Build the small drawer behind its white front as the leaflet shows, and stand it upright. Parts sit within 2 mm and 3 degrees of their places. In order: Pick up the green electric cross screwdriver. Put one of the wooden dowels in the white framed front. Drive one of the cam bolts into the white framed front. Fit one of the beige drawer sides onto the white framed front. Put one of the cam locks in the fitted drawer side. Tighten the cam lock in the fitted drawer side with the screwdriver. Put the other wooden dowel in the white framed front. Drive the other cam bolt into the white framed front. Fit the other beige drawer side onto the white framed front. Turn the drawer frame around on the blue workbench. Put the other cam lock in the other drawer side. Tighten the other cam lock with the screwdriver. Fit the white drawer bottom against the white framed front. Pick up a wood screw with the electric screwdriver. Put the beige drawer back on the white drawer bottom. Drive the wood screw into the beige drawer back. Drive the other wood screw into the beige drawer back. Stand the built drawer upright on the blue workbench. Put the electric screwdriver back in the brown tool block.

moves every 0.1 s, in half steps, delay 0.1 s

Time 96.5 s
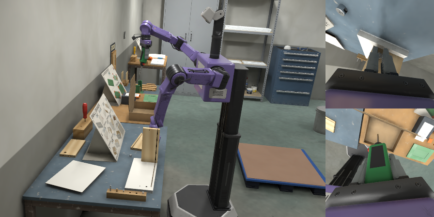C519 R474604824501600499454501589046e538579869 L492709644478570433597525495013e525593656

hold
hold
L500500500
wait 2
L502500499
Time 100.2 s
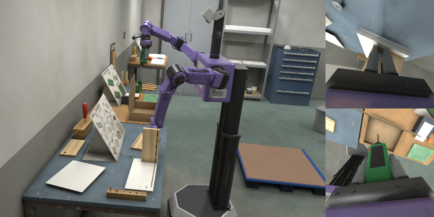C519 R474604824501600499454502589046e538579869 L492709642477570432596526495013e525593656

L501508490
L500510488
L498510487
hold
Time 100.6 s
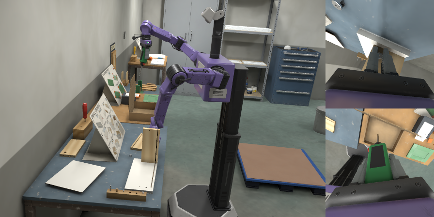C519 R474604825501600499454502589046e538579869 L492709641477569432596526494013e525593656

hold
hold
L499510496
L500508500
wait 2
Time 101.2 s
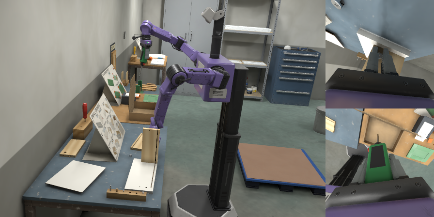C519 R474604824501600499454502589046e538579869 L492709641477569431596526494013e525593656

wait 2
L502506499
hold
L501506497
L499506496
L501506494
L500506493
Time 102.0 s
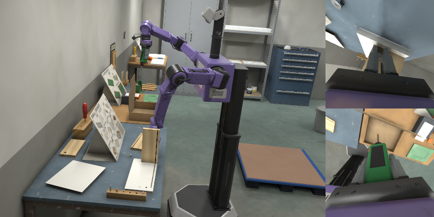C519 R474604824501600499454501589046e538579869 L492709641477569432596526495013e525593656

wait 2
L500508493
L500508493e503510491
L499510491
hold
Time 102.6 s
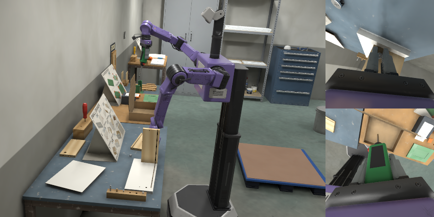C519 R474604824501600499454502589046e538579869 L492709641477569432596526494013e525593656

L500510488
L498510487
hold
L501510490
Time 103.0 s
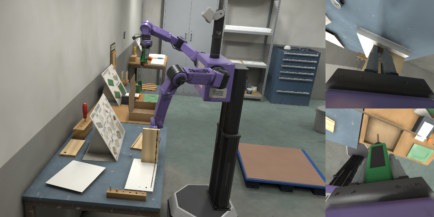C519 R474604825501600499454502589046e538579869 L492709640477569432596526494013e525593655

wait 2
L501510490
L501512490
hold
L500512488
L501512487
L500512486
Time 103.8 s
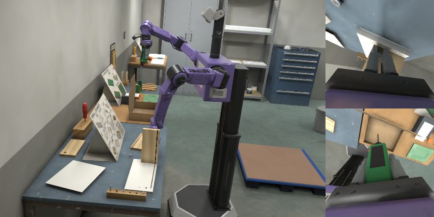C519 R474604825501600499454502589046e538579869 L491709640477569432596526494013e526593655

hold
hold
hold
L501512494
L500512500
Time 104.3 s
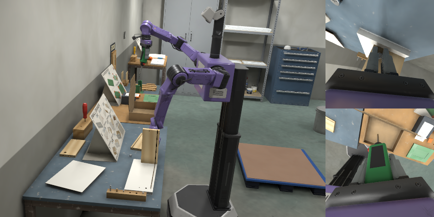C519 R474604825501600499454502589046e538579869 L491709639477569431596526494013e526593654

hold
L499512498
hold
hold
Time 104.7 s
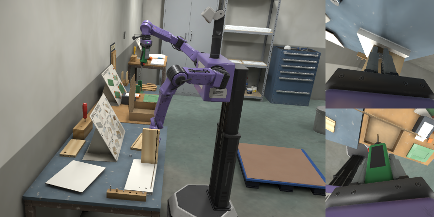C519 R474604824501600499454501589046e538579869 L491709639477569431596526494013e525593655

L499512498
L497512499
L498512497
L497512495
L497512492
hold
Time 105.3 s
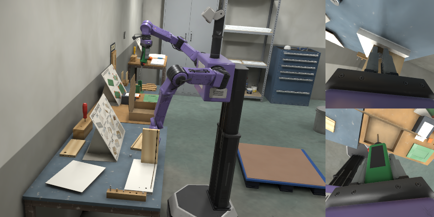C519 R475604824501600499454501589046e538579869 L491709639477569431596526494013e525594655

L496512491
hold
hold
L496514491
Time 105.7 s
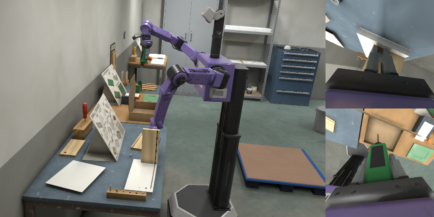C519 R475604825501600499454502589046e538579869 L491709639477569431596526495013e525593655

hold
hold
L496516491
L497516488
L496516486
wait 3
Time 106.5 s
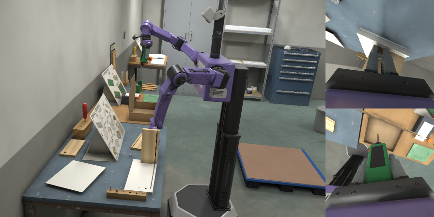C519 R475604825501600499454502589046e538579869 L491709639477569431596526494013e525594655

hold
L501516490
hold
L500518488
hold
L500518486
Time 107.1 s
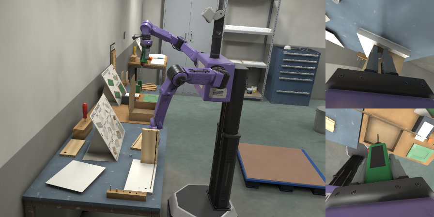C519 R474604825501600499454502589046e538579869 L491709639477569431596526494013e525594655

L499518484
hold
hold
hold
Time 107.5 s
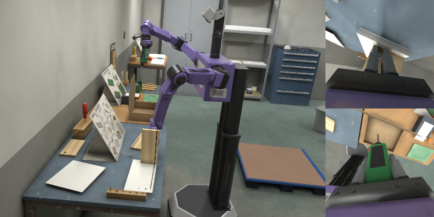C519 R475604825501600499454502589046e538579869 L491709638477569431596526494013e526594655

hold
L500518493
L501518497
L502518496
L505516497
hold
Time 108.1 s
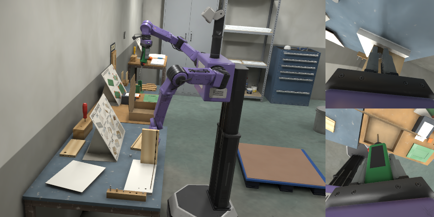C519 R474604824501600499454502589046e538579869 L491709638477568431596527494013e525594655

hold
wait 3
L508516497
L508516495
L507516493
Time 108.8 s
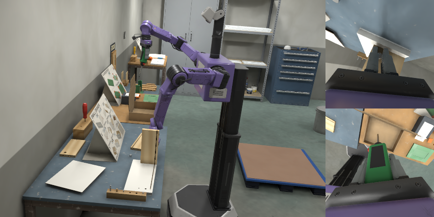C519 R474604825501600499454502589046e538579869 L491709638477568431596527494013e525594655

L508516490
Le507508486
hold
hold
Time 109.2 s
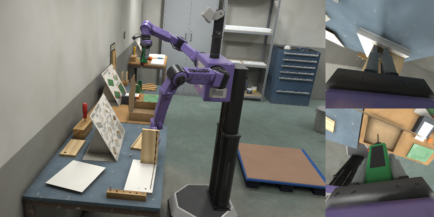C519 R474605825501600499454502589046e538579869 L491709638476569431596527494013e526593655

hold
hold
L507518488
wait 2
L507520486
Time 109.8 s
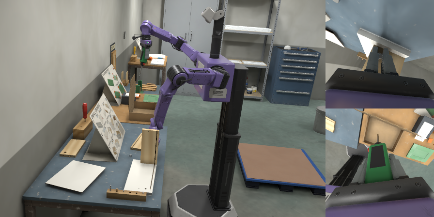C519 R474604825501600499454502589046e538579869 L491709638476569431596527494013e526594654

hold
L508520483
L506520484
hold
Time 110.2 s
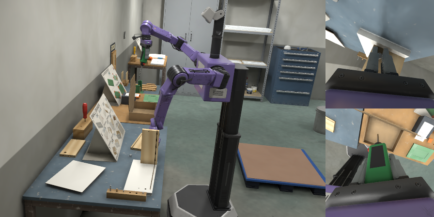C519 R474604825501600499454502589046e538579869 L491709638476568431596527493013e526594654

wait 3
L506522484
L505522482
L504522481
L506522480
L504522481
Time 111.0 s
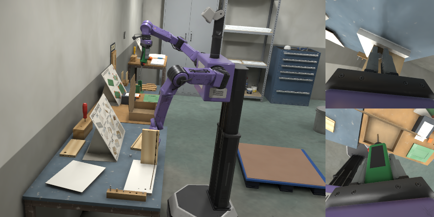C519 R475604825501600498454502589046e538579869 L491709637476568431596527493013e526594654

hold
hold
hold
hold
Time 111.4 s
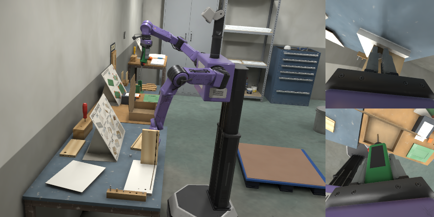C519 R475604825501600498454502589046e538579869 L491709637476568431596527493013e526594653

L505522489
L506522494
L506520494
L506516494
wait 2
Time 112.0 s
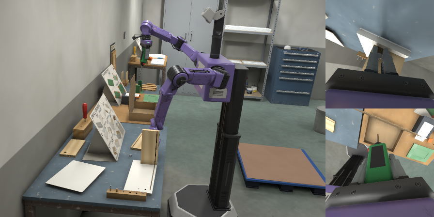C519 R474604825501600499454502589046e538579869 L491709637476568431596527493013e526594654

hold
L506514494
L506512494
L506512491
hold
L507512488
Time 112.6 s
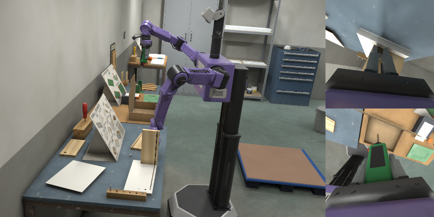C519 R474604824501600499454502589046e538579869 L491709637476569431596527494013e526593654

L506512487
hold
hold
hold
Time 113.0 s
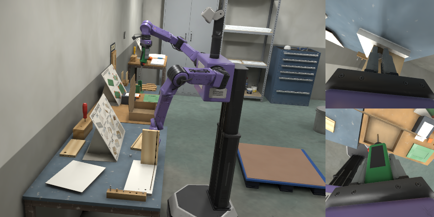C519 R474604825501600499454502589046e538579869 L491709636477569431596526494013e526593653

hold
L503512491
L503514491
hold
L502514489
L503514486
hold
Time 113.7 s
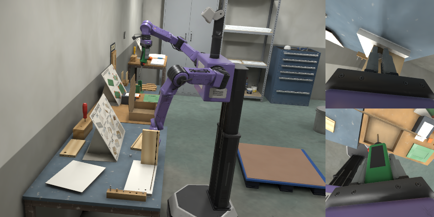C519 R474604825501600499454502589046e538579869 L491709636477569431596526494013e526593653

L502514484
hold
hold
L502516489
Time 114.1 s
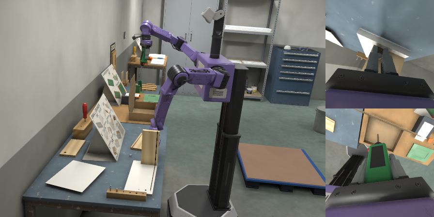C519 R474604825501600499454502589046e538579869 L491709635477569431596526494013e527593653

hold
L501518487
L503518486
L502518484
L502518482
hold
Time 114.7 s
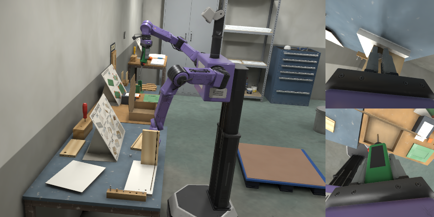C519 R475604825501600499454502589046e538579869 L491709635477569431596526494013e526593653

hold
hold
L503518493
L502518499
L503518505e501510497
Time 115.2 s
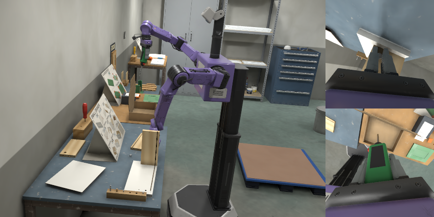C519 R474605825501600499454502589046e538579869 L491709635477569431596527494013e527593653

L504518509
L504518509
L504518507
hold
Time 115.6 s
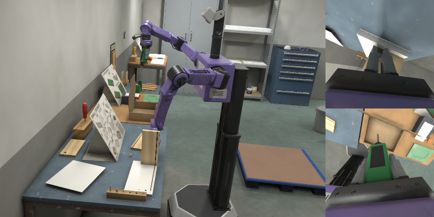C519 R474604824501600499454501589046e538579869 L492711636477569431596526494013e526594653

hold
hold
hold
L506484520500496500500
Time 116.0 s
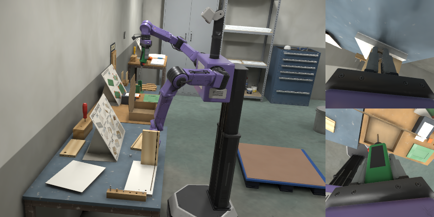C519 R474604824501600499454501589046e538579869 L492712636478570432596526495013e526595653

L514468543501490502500
L531454566502476503500
L545450573502464503500e491464527
L558450577502454503500e490466533
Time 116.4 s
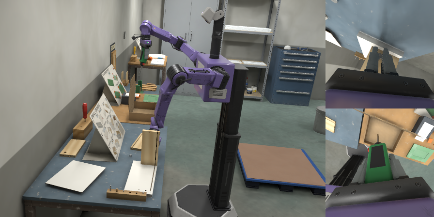C519 R474604824501600499454501589046e538579869 L494708641480570432596527499013e526591655

L560450578502448503500e490468535
L562450579502446503500e490466540
L563452581502446503500e492464539
L563452581502448503500e495464539
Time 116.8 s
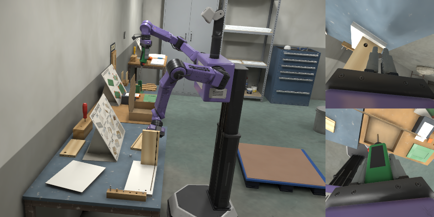C519 R474604824501600499454501589046e538579869 L503700654497571430592529525013e524585660

L564450583502448503500e496464538
L564450583503448505500e500462536
L564450583503446505500e504460531
L562452584503446505500e505462533
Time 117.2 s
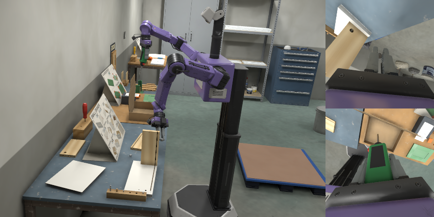C519 R474604824501600499454501589046e538579869 L513692667514572433581531550013e524579666

L562452584502446503500e506464527
L561450582502448503500
L562450576499448503500
L560452559495448503500
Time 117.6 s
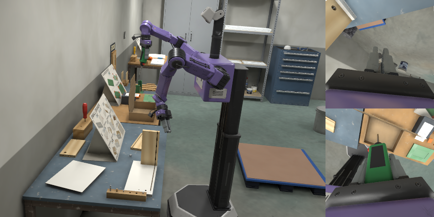C519 R474604824501600499454501589046e538579869 L523684680531574440562532572013e525573671

L557454539491448504500
L552456514484450501500
L548458493478452500500
L544462469473456499500
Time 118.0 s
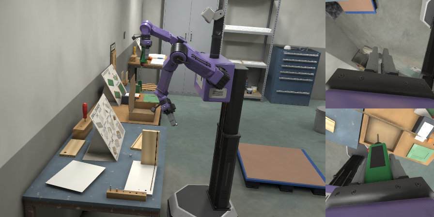C519 R474604824501600499454501589046e538579869 L532676688545573448539536585013e527567674

L541464454470458498500
L539466443467460498500
L537466440466460496500
L538466437466460496500
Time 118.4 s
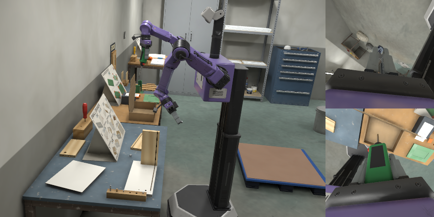C519 R474604824501600499454501589046e538579869 L539670682558565450518549585013e530562674

L538466437465462494500
L536466438465462494500
L534468439465462494500
L534470446466460496500
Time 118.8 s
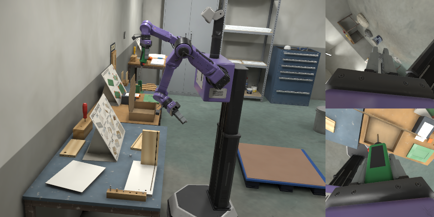C519 R474604824501600499454501589046e538579869 L545665672570554453502565576013e532559674

L533472455468460495500
L530480476472458494500
L523488502478456493500
L514502543489454490500
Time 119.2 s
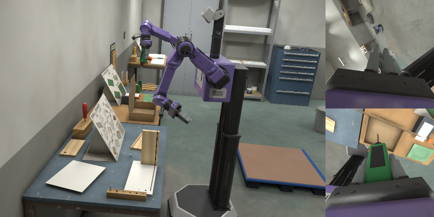C519 R474604824501600499454501589046e538579869 L550660664581544461488577562013e533558674

L505516580498452489500
L496528615505450489500
L491534633510450489500
L488538642513450491500
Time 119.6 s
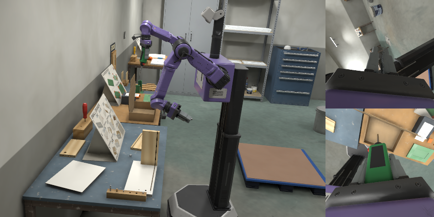C519 R474604824501600499454501589046e538579869 L551662674591538482477581554013e530562674

L487538645515450490500
L486538646516450492500
L484538647516448492500
L482538648516448492500
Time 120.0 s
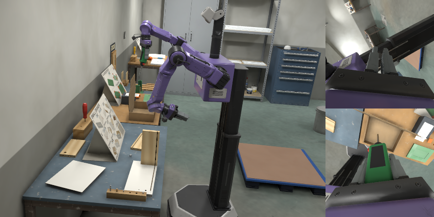C519 R474604824501600499454501589046e538579869 L549668697594533509467579552013e524572674

L480538645513448491500
L470540632506450494500
L458546614492452496500e483556511
L444550582477458498500e487538523
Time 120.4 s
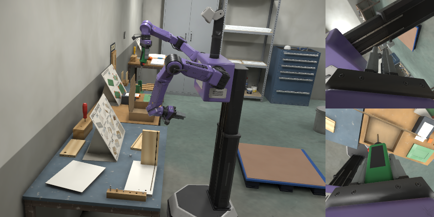C519 R474604824501600499454501589046e538579869 L546674720589526537458578547013e520584672

L436552552466466499500e489522534
L432548523458472501500
L432546506454478499500
L437542498453478497500
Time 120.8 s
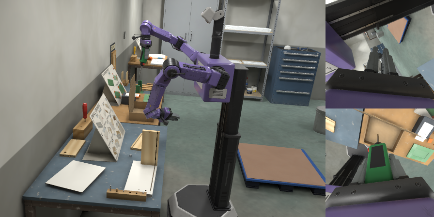C519 R474604824501600499454501589046e538579869 L537682731580532550451584525013e518589677

L442538500458476494500
L452528507463470491500
L463520512471466488500
L477510513482472490500
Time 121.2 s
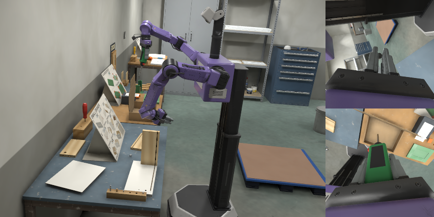C519 R474604824501600499454501589046e538579869 L527688731575542551453588497013e517590681

hold
L497502502
hold
hold
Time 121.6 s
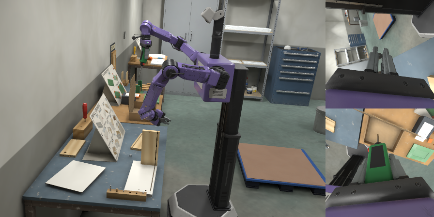C519 R474604824501600499454501589046e538579869 L524690733570543557457589484013e517591681

hold
L499498510497486495500
L496498519492470488500
L496494531493458483500
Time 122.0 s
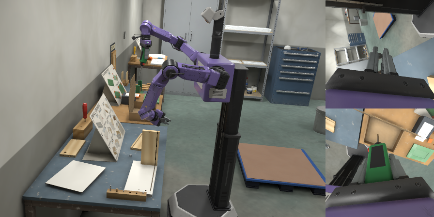C519 R474604824501600499454501589046e538579869 L524690733569543559459589482013e517591681

L499492534495452482500
L503490537501452483500e507496467
L504488538502452482500
L505486537503452483500
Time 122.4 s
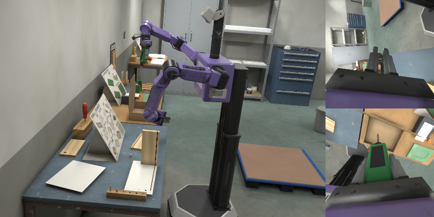C519 R474604824501600499454501589046e538579869 L523689739556538574474592471013e518591676

L505486537505450482500
L507486536503450483500
L506486534505450482500
L506486534503452483500
